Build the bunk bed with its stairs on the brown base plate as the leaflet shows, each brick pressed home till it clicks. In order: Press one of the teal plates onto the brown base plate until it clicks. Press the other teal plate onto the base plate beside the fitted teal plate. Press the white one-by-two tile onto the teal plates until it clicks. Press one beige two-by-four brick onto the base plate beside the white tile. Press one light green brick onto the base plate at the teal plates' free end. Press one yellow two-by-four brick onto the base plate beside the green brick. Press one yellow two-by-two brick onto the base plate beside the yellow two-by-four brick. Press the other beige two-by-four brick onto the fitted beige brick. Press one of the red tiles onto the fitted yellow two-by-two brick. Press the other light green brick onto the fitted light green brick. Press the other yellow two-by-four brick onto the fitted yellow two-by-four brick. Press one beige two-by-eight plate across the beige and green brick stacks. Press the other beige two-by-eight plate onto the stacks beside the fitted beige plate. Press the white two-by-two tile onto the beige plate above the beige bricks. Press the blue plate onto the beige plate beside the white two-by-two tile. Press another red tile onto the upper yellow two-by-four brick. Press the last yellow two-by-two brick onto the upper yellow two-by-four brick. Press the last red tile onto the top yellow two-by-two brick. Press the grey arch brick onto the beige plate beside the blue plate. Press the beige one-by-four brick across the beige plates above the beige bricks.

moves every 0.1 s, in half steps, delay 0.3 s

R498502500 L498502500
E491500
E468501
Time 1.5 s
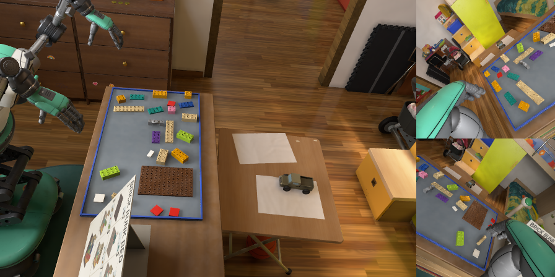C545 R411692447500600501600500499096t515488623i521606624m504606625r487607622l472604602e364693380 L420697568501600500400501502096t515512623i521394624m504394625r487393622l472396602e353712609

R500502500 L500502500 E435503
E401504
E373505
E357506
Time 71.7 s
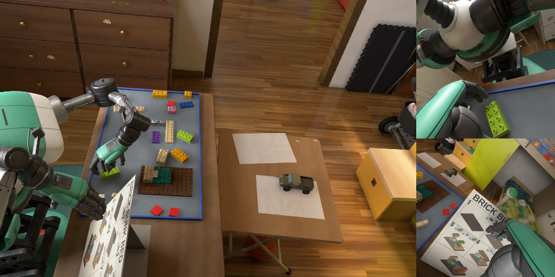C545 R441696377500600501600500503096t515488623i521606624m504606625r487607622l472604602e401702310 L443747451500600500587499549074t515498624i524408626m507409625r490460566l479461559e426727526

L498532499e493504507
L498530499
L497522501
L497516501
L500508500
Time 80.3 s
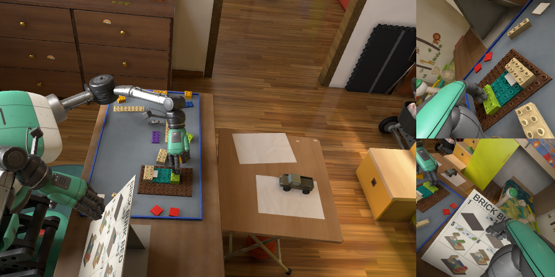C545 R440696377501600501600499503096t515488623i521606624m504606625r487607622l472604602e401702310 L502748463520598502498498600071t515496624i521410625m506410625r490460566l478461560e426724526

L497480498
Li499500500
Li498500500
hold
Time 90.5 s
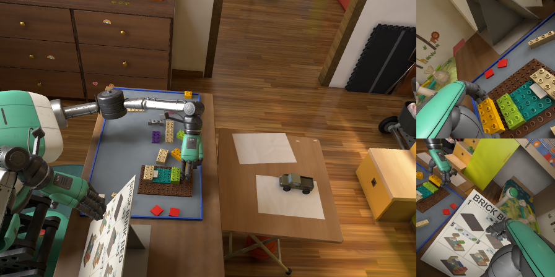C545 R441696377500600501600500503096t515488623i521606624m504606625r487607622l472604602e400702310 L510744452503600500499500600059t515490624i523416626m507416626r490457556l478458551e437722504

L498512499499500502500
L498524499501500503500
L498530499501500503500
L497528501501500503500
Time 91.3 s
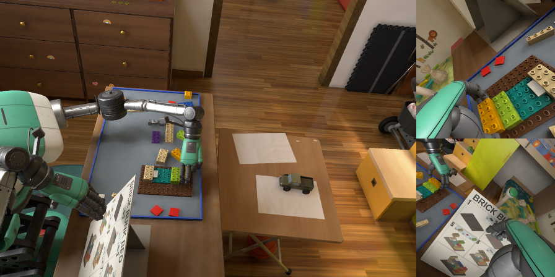C545 R441696376500600501600500503096t515488623i521606624m504606625r487607622l472604602e400702310 L509749452501600500500500600059t515490624i523416626m507416626r490457556l478458551e437723504

hold
L497506501
hold
L500506500
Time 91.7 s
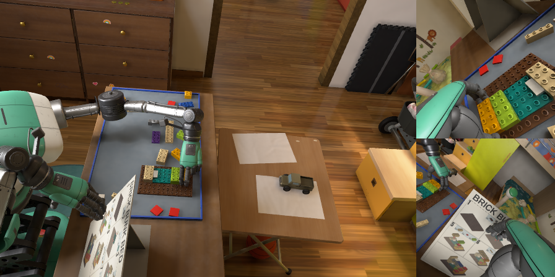C545 R441696376500600501600500503096t515488623i521606624m504606625r487607622l472604602e400702310 L509751452501600500500500600059t515490624i523416626m507416626r490457556l478458551e437725505

hold
Li500508500m499510498
hold
hold
Lt501491500i500504500m500505500
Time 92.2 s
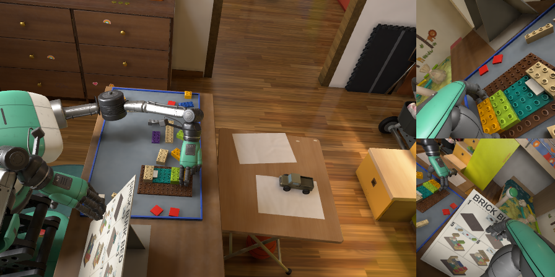C545 R441696376500600501600500503096t515488623i521606624m504606625r487607622l472604602e400702310 L509751452501600500500500600058t515490624i524416626m506417625r490457556l478458551e437725505

L499504502t500499500i499500500m501500500
Lt500501500i500499500m500499500
Lt500501500i500498500m500498500
Lt500502500i500498500m500498500
L500502500t500503500i500497500m500497500
Lt500504500i500496500m500496500r500502504l501502502
Ll500501502
Li500499500r500502507l500501504
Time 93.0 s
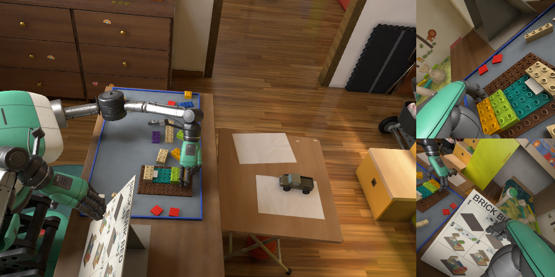C545 R441696376500600501600500503096t515488623i521606624m504606625r487607622l472604602e400702310 L509751452501600500500500600063t515492624i524414626m506414626r490457556l478458551e437725506

Lr500500504l500501503
Lr500500504l501502504
Ll501502503
L500488500r500500502l501501503
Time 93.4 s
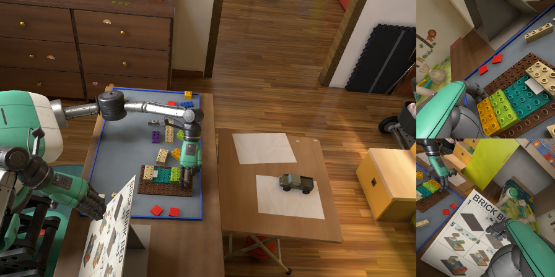C545 R441696377500600501600500503096t515488623i521606624m504606625r487607622l472604602e400702310 L509751452501600500500500600071t515496624i524410626m506410626r490459562l478459554e437725505

L500466500r500500502
L498458511503500495500
L498476529507500485500r500501501l500499501
L501496545508500479500e477490549
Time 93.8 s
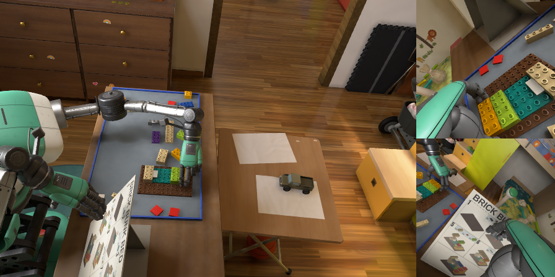C545 R441696377500600501600500503096t515488623i521606624m504606625r487607622l472604602e400702310 L509751452501600500500500600071t515496624i524410626m506410626r490459564l479462558e437724505

L502504550508500475500
L500506538507500481500
L498514518
L497524505
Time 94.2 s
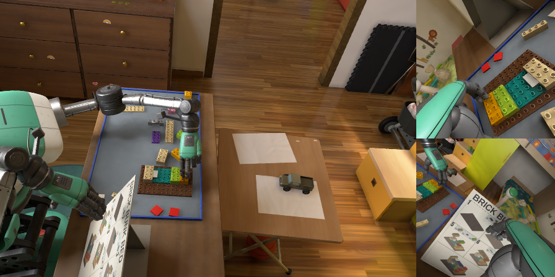C545 R441696376500600501600500503096t515488623i521606624m504606625r487607622l472604602e400702310 L510745457510599504499496600071t515496624i524410626m506410626r490460566l479461559e435722510

L498532503
L500540504
L500546504
L501546505506500501500i502500500
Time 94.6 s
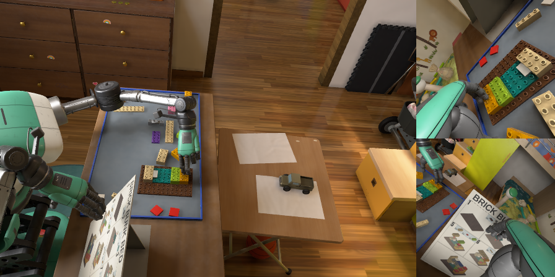C545 R440696376501600501600499503096t515488623i521606624m504606625r487607622l472604602e401702310 L510746462519598506499494600071t515496624i523411626m506410626r490460566l479461559e432723516

L502544504
L503530502
L505506499
L508490495i504501501
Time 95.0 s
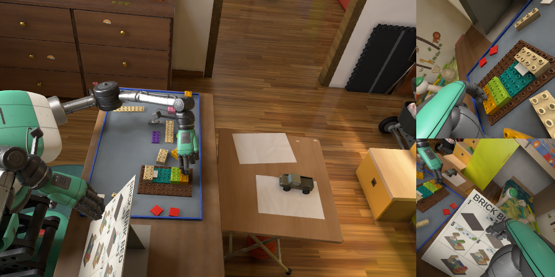C545 R440696377501600501600499503096t515488623i521606624m504606625r487607622l472604602e400702310 L510748463520598502499498600071t515496624i521410625m506410626r490460566l479461559e431725518

L505480496i504501501
L499476497
Li500501500
Li499500500
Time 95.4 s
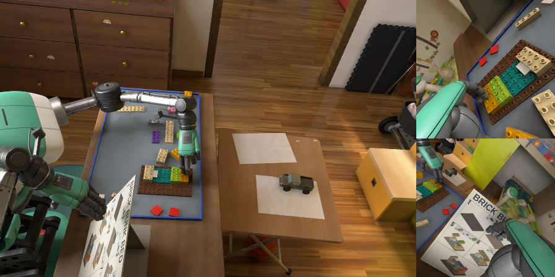C545 R441697377500600501600500503096t515488623i521606624m504606625r487607622l472604602e401702310 L511747462519598504499496600071t515496624i524410625m506410626r490460566l479461559e432724517

Li498500500
hold
hold
L498494511500496500500t500497500i500502500m500503500
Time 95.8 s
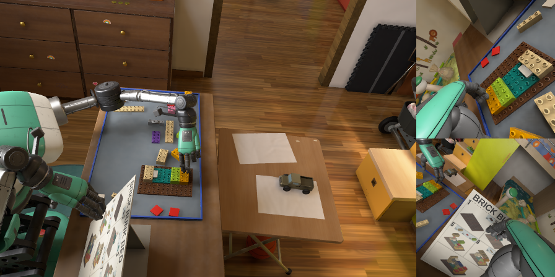C545 R440696377501600501600499503096t515488623i521606624m504606625r487607622l472604602e401702310 L510744462519598506499494600071t515496624i525411626m506410626r490460566l479461559e432722515

L498490527499490502500t500491500i500507500m500508500
L498488550498480503500t500488500i500511500m500512500e480486525
L495492570498470503500t500489500i500511500m500511500
L494496583498466503500t500496500i500501500m500502499
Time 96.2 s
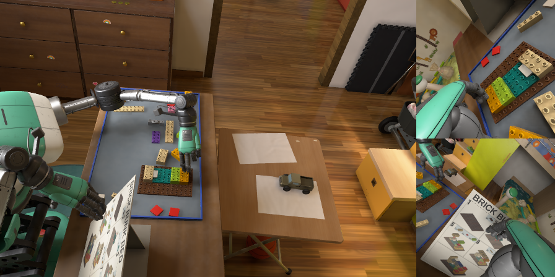C545 R441696376500600501600499503096t515488623i521606624m504606625r487607622l472604602e401702310 L511743464519598507497493600068t515495624i524412626m506412626r490460566l479461559e432722515

L493500587498464503500t501485498i500506499m500507498r500500498l500500498
L494500590497462505500t500499500i500502500m500502500r500499500l500501500
L494500590497462505500t501493499i500507499m500506499r500500499l501500500e466492536
L494502590498462503500t500505501i500500501m500499501r500500501l500500501
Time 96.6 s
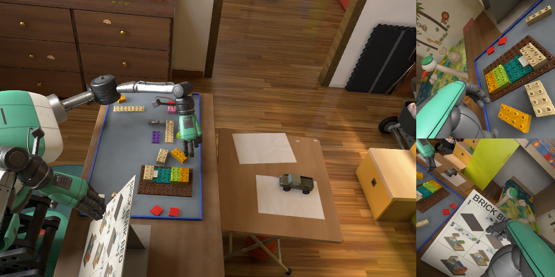C545 R440696377501600501600499503096t515488623i521606624m504606625r487607622l472604602e400702310 L510741476515598509480495598046t515484624i524422626m506423625r490460566l479461559e427721523

L492500589498462503500i500499500l500500501
L494504590498462503500
L496504591496462502500t500502500m500499500
L494504590496462502500
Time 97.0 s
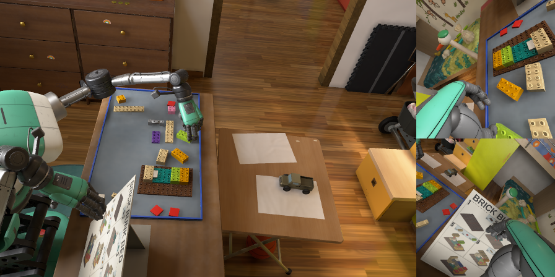C545 R441696377501600501600499503096t515488623i521606624m504606625r487607622l472604602e400702310 L510740497509599510451496587038t515479624i524426626m506426625r490460566l479461559e421721531

L492502589496462502500e474492519
L494502590496462502500
L494504590497462501500
L494506590497462501500
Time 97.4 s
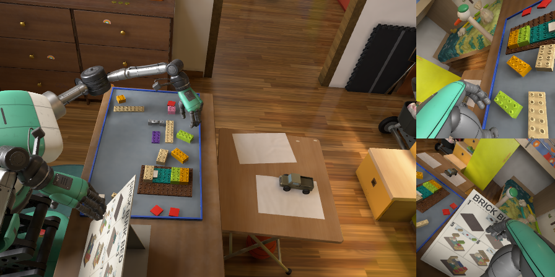C545 R441696377500600501600500503096t515488623i521606624m504606625r487607622l472604602e400702310 L509741516504600509429497571042t515482624i524424625m506425625r490460566l478461560e415722537

L493506592497462501500
L493506592496462500500
L494506590496464500500
L494508590496464500500e497486501
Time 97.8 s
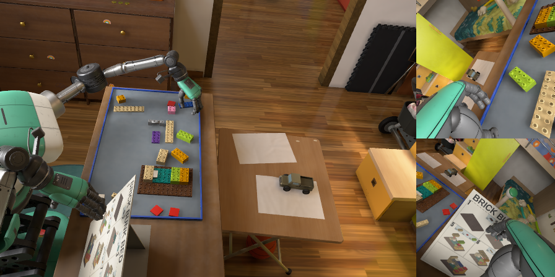C545 R441696377500600501600500503096t515488623i521606624m504606625r487607622l472604602e400702310 L509741535501600506413498549042t515482624i524424625m506425625r490460566l478461560e411722540

L492508589497462501500
L492508589498462499500
L494510583497464498500
L495514570498472499500
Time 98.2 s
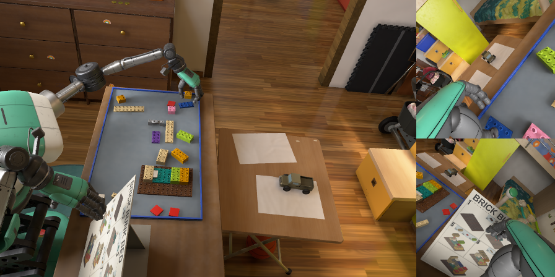C545 R441696377500600501600500503096t515488623i521606624m504606625r487607622l472604602e400702310 L509742554499600502403499524042t515482624i524424625m506425625r490460566l478461560e409721541

L496514552498478499500
L498514529500488500500
L499514513500494500500
L499512502
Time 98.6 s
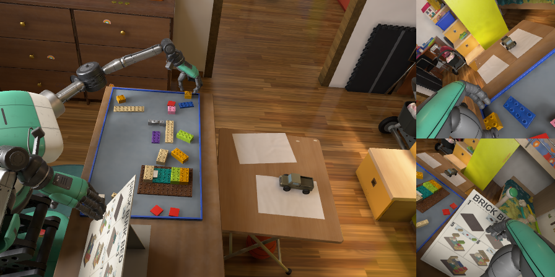C545 R441696377500600501600499503096t515488623i521606624m504606625r487607622l472604602e401702310 L508744570499600500400499501042t515482624i524424625m506425625r490460566l478461560e410720540

L498510499
hold
hold
L500502500
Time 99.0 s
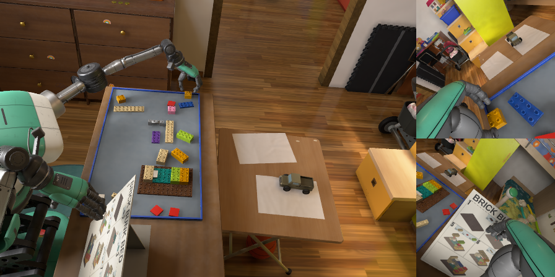C545 R441696377500600501600500503096t515488623i521606624m504606625r487607622l472604602e401702310 L508747573499600499400499497042t515482624i524424625m506425625r490460566l478461560e411721540

hold
hold
L498514499501500498500
L500524500
L500532500501502498500
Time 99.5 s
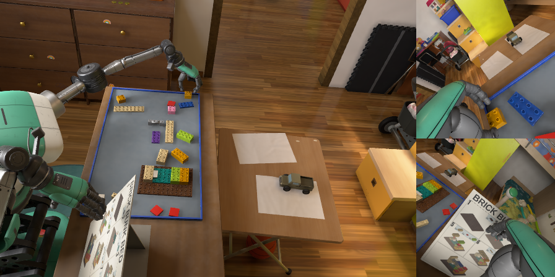C545 R441696377500600501600500503096t515488623i521606624m504606625r487607622l472604602e401702310 L508747573499600499400499497042t515482624i524424625m506425625r490460566l478461560e411721540

L501530498
L498524499
L500514500
L500508500
